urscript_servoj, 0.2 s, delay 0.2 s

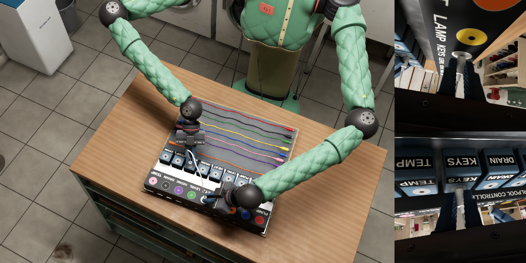R joints 94 44 -108 111 43 -49 69, 859 -121 78, 68 24 -70, -34 94 0, 12. L joints 81 25 -84 66 120 -60 -61, 986 -1 93, 1 -72 -70, 100 1 1, 12. Torso joints 657. Base. Camera 1513 183 1541, -47 -19 -86, -37 93 -1
servoj([1.6413, 0.7726, -1.8886, 1.9321, 0.7425, -0.8535, 1.2073]) # right
rq_move(227) # right
servoj([1.4090, 0.4445, -1.4723, 1.1480, 2.0925, -1.0469, -1.0656]) # left
rq_move(227) # left
set_torso([0.657])
set_base([0.000, 0.000, 0.0000])

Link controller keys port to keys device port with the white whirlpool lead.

servoj([1.6342, 0.7664, -1.8928, 1.9180, 0.7580, -0.8450, 1.1954]) # right
rq_move(254) # right
servoj([1.4029, 0.4345, -1.4781, 1.1306, 2.0867, -1.0554, -1.0686]) # left
rq_move(255) # left
set_torso([0.655])
set_base([0.000, 0.000, 0.0003])
